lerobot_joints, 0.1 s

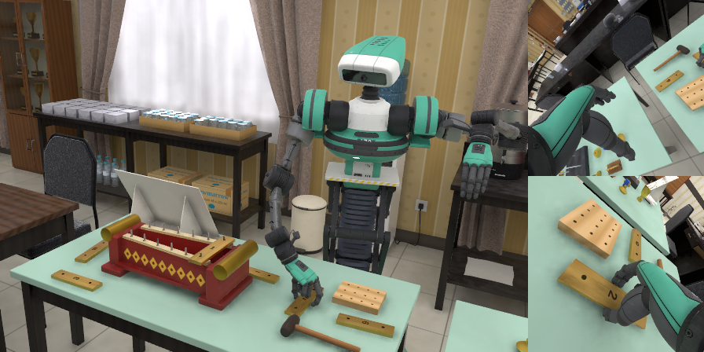R joints 32 20 -29 59 65 -62 -71, 518 -149 15, 1 0 -100, 33 94 1, 51, tips 15 15 125, 23 82 126, 6 80 125, -10 40 63, -21 39 57. L joints 43 82 -22 123 80 -74 24, 437 300 414, -1 0 -100, -97 24 1, 96, tips 15 12 123, 21 -106 124, 4 -106 125, -13 -107 122, -28 -104 102. Torso joints 324. Base. Camera 1902 -36 867, -94 -18 -30, -20 98 4
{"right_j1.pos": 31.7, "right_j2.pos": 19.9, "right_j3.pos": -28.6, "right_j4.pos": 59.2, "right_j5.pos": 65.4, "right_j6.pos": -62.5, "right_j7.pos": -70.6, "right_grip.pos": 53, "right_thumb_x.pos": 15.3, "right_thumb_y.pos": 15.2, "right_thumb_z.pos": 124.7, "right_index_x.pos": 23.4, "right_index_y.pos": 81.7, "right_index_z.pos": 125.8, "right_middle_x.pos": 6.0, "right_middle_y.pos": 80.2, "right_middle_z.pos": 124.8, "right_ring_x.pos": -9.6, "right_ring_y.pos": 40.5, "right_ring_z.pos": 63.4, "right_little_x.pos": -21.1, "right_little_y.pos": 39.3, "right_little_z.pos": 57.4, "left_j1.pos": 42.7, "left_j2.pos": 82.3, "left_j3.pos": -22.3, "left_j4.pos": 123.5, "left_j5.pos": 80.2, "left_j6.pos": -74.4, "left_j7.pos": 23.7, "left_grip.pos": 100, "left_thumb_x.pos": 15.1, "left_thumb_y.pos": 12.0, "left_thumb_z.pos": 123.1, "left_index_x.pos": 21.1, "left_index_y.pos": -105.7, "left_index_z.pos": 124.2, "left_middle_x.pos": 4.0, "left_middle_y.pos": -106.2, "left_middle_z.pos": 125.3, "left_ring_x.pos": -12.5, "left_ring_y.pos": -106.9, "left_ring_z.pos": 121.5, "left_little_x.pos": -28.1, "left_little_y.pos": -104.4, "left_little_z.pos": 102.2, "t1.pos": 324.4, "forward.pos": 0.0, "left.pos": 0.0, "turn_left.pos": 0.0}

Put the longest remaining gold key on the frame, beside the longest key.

{"right_j1.pos": 31.6, "right_j2.pos": 19.9, "right_j3.pos": -28.6, "right_j4.pos": 59.2, "right_j5.pos": 65.5, "right_j6.pos": -62.4, "right_j7.pos": -70.6, "right_grip.pos": 32, "right_thumb_x.pos": 16.3, "right_thumb_y.pos": 29.8, "right_thumb_z.pos": 122.7, "right_index_x.pos": 23.4, "right_index_y.pos": 72.7, "right_index_z.pos": 124.8, "right_middle_x.pos": 6.0, "right_middle_y.pos": 72.4, "right_middle_z.pos": 123.8, "right_ring_x.pos": -9.6, "right_ring_y.pos": 40.5, "right_ring_z.pos": 60.8, "right_little_x.pos": -20.4, "right_little_y.pos": 39.8, "right_little_z.pos": 55.8, "left_j1.pos": 42.7, "left_j2.pos": 82.3, "left_j3.pos": -22.3, "left_j4.pos": 123.3, "left_j5.pos": 80.2, "left_j6.pos": -74.4, "left_j7.pos": 23.6, "left_grip.pos": 100, "left_thumb_x.pos": 15.1, "left_thumb_y.pos": 12.0, "left_thumb_z.pos": 123.1, "left_index_x.pos": 21.1, "left_index_y.pos": -105.7, "left_index_z.pos": 124.2, "left_middle_x.pos": 4.0, "left_middle_y.pos": -106.2, "left_middle_z.pos": 125.3, "left_ring_x.pos": -12.5, "left_ring_y.pos": -106.9, "left_ring_z.pos": 121.5, "left_little_x.pos": -28.1, "left_little_y.pos": -104.4, "left_little_z.pos": 102.2, "t1.pos": 324.4, "forward.pos": 0.1, "left.pos": 0.1, "turn_left.pos": 0.0}
